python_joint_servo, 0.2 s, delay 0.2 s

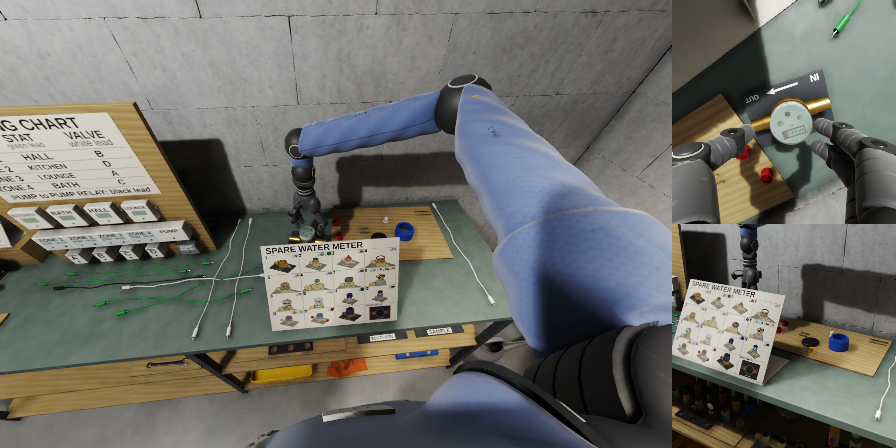R joints 92 26 -111 91 -70 1 112, 804 -105 118, 0 0 -100, 73 68 0, 76, tips 0 -50 177, 15 49 178, -15 48 178. Torso joints 832. Base. Head -16 46. Camera 137 -26 828, 66 -19 -72, -28 -96 0
arm.servo_j([1.610, 0.454, -1.933, 1.597, -1.222, 0.019, 1.960])
arm.gripper.move(0.076)
arm.move_thumb(0.000, -0.050, 0.177)
arm.move_index(0.015, 0.049, 0.178)
arm.move_middle(-0.015, 0.048, 0.178)
torso.move(0.832)
base.move(0.000, 0.000, 0.000)
head.move(-0.279, 0.803)

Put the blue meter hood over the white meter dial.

arm.servo_j([1.657, 0.597, -1.971, 1.681, -1.213, 0.021, 1.816])
arm.gripper.move(0.084)
arm.move_thumb(0.000, -0.055, 0.177)
arm.move_index(0.015, 0.052, 0.178)
arm.move_middle(-0.015, 0.052, 0.178)
base.move(0.000, 0.000, 0.001)
head.move(-0.277, 0.803)
